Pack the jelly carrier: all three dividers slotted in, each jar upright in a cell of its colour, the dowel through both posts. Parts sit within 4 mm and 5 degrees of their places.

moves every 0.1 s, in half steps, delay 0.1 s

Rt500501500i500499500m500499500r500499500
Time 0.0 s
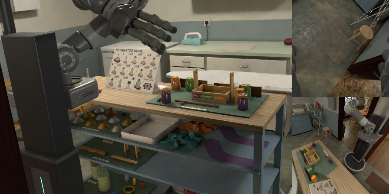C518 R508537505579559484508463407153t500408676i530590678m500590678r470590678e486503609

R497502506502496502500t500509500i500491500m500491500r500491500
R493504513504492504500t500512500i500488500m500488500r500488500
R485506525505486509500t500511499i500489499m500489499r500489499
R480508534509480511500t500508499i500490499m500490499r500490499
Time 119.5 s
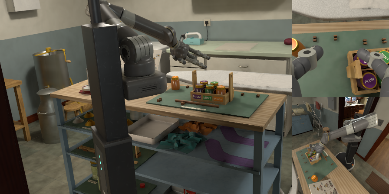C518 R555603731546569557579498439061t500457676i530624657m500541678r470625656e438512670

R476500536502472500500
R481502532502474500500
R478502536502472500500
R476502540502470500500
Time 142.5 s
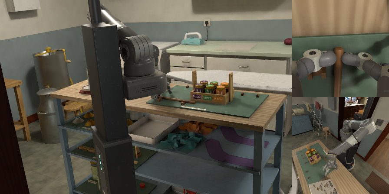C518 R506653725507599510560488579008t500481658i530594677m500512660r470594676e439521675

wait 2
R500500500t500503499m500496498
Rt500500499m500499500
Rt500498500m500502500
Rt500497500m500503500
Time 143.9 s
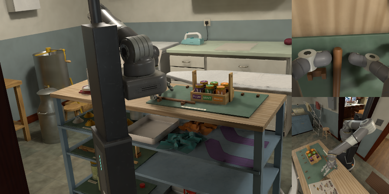C518 R506653725507599510560488579027t500473658i530616664m500524660r470617663e439521675

Ri500505496r500504497
hold
hold
R500484500e511476495
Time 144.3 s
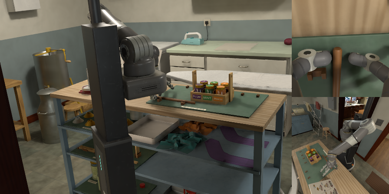C518 R506653725507599510560488579027t500473658i530625657m500524660r470625657e439521675

R500468500e521456490
R502456498e526444485
R509456493498500500500e530446485
R529464477496500502500
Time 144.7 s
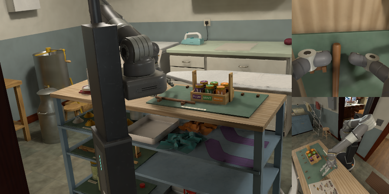C518 R507646725507599510560488579027t500473658i530625657m500524660r470624657e444510672

R552478459493500505500
R570486447491500507500
R572492443491500507500
R566496446491500505500e553494515
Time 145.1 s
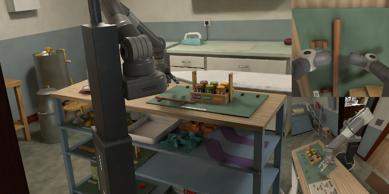C518 R516641717504600506560493579027t500473658i530625657m500524660r470624657e453505673

R557498456493500505500e543500514
R544500466494500503500
R529500477496500502500
R513498489
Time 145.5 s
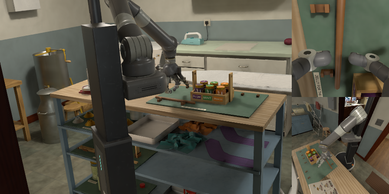C518 R529641707500600501561499580027t500473658i530625657m500524660r470624657e463504676

hold
hold
hold
R500514500
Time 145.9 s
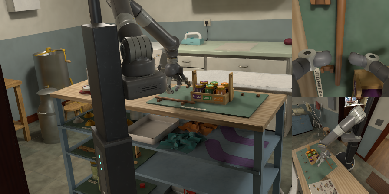C518 R530640706500600500560500580027t500473658i530625657m500524660r470624657e465504676

R500528500
R500538500
R500540500
R500534498
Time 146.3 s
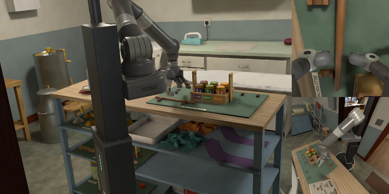C518 R530647706500600500560500580027t500473658i530625657m500524660r470624657e466508679

R498524500
R500518500
R500516500
R500510498
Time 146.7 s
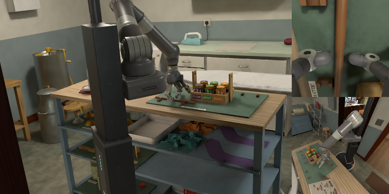C518 R530652706500600500560500580027t500473658i530625657m500524660r470624657e467510681

Re496506502
hold
Rt500505500m500495500
hold
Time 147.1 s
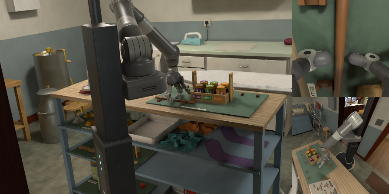C518 R530653705500600500560500580027t500473658i530625657m500524660r470624657e467512681

Rt500505500m500495500
R500500500t500504500m500494500
Rt500503500m500495500
Rt500503500m500495500
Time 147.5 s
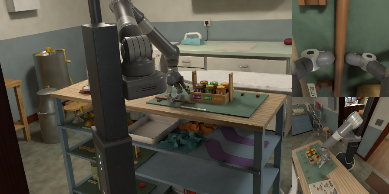C518 R530653706500600500560500580015t500479658i530625657m500517660r470624657e467512681

Rt500504500m500494500
Rt500504500m500494500
Rt500500499m500499499
Rt500501498i500499501m500497497r500499501
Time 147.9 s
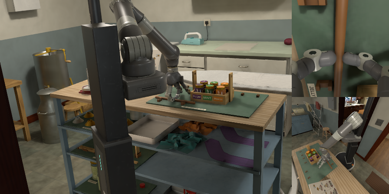C518 R530653706500600500560500580009t500481659i530625657m500513661r470624657e467512681

Rt500503497i500495504m500494495r500495504
Rt500504497i500491508m500492496r500492507
R500498500r500492506
R500492500t500505498i500492506r500492506
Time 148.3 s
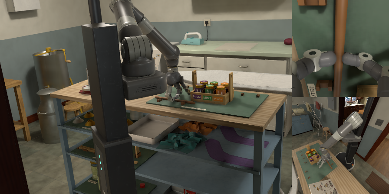C518 R530653706500600500560500580009t500481658i530619662m500513660r470619662e467512681

R500484500i500492506m500492496r500492506
R500482498i500492506r500492505
R500480500i500492505r500492505
R500470500i500496503r500492505
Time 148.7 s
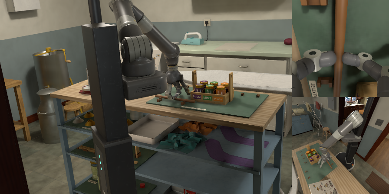C518 R530650705500600500561500580008t500481658i530610669m500513660r470609669e467509680

R500462500r500492505
R500460500i500498501r500493504
R502464500i500500499r500496502
R502480500
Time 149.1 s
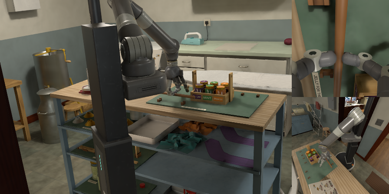C518 R530643706500600501560499580008t500481658i530607671m500513660r470601674e466505677

Rr500498501
hold
hold
R500480498e491494493
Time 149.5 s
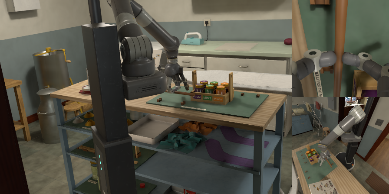C518 R530641706500600500560500580008t500481658i530602674m500513660r470598675e465503676

R500460500
R498436500
R500418500
R500404502e484452456
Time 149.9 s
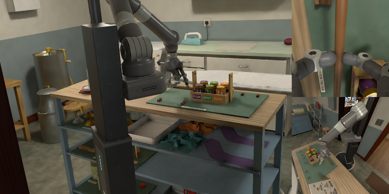C518 R530628706500600501561499580008t500481658i530602674m500513660r470598675e463496670

R501402510e484460460
R500418538498498500500e492480479
R501440568498496502500e500504502
R503470589498494502500e507526527
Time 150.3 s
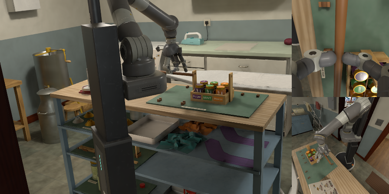C518 R530611711500600501560499580008t500481658i530602674m500513660r470598675e460490664

R502492595500494500500e512538539
R502502583500496500500
R501504564500496500500
R503510551
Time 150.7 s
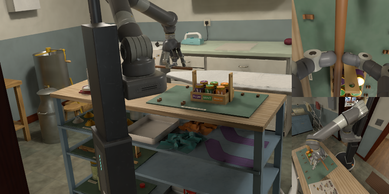C518 R531609730500600499557501582008t500481658i530602674m500513660r470598675e463497671

R502518540502498500500
R499528530502498500500
R500532522
R501532512
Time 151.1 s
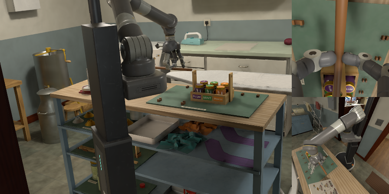C518 R531615739500600499555501583008t500481658i530602674m500513660r470598675e466504677

R501528506e497520510
R500518502
hold
hold
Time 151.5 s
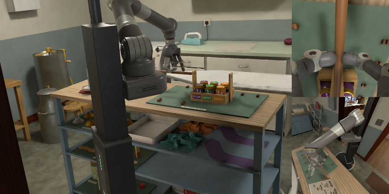C518 R531619740500600500555500583008t500481658i530602674m500513660r470598675e466507679

hold
hold
R504500496
R509500493
R513498489
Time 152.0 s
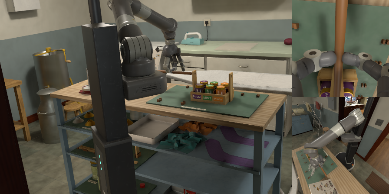C518 R531619739500600500555500583008t500481658i530602674m500513660r470598675e466507679

R513498489
R513500489
R513500491
R513498491
